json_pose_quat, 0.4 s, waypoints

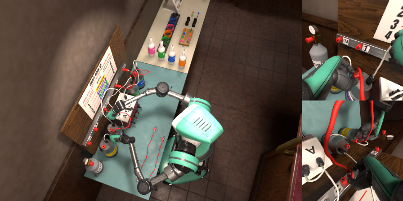R 679 -8 373, 69 -36 -62, 0 86 -50, 5, tips 15 34 124, 15 62 124, 7 45 62, -10 43 56, -22 42 51. L 612 115 294, 47 -55 -69, -76 -65 0, 7, tips 16 -30 124, 16 -58 126, 7 -45 63, -10 -43 56, -22 -42 51. Base. Camera 108 473 1857, 18 -41 -89, -95 -32 -4
{"right": {"position": [0.679, -0.008, 0.373], "rotation": [0.361, -0.097, 0.896, -0.241], "gripper": 0.005, "thumb": [0.015, 0.034, 0.124], "index": [0.015, 0.062, 0.124], "middle": [0.007, 0.045, 0.062], "ring": [-0.010, 0.043, 0.056], "little": [-0.022, 0.042, 0.051]}, "left": {"position": [0.612, 0.115, 0.294], "rotation": [0.166, 0.834, -0.385, 0.358], "gripper": 0.007, "thumb": [0.016, -0.030, 0.124], "index": [0.016, -0.058, 0.126], "middle": [0.007, -0.045, 0.063], "ring": [-0.010, -0.043, 0.056], "little": [-0.022, -0.042, 0.051]}, "base": [0.000, 0.000, 0.000]}

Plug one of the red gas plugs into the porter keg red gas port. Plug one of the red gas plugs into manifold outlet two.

{"right": {"position": [0.680, -0.017, 0.360], "rotation": [0.360, -0.093, 0.896, -0.243], "gripper": 0.000, "thumb": [0.021, 0.069, 0.108], "index": [0.022, 0.028, 0.107], "ring": [-0.011, 0.043, 0.056], "little": [-0.021, 0.041, 0.051]}, "left": {"position": [0.627, 0.110, 0.292], "rotation": [0.164, 0.836, -0.386, 0.355], "gripper": 0.000, "thumb": [0.021, -0.067, 0.107], "index": [0.023, -0.022, 0.106], "little": [-0.021, -0.041, 0.051]}}
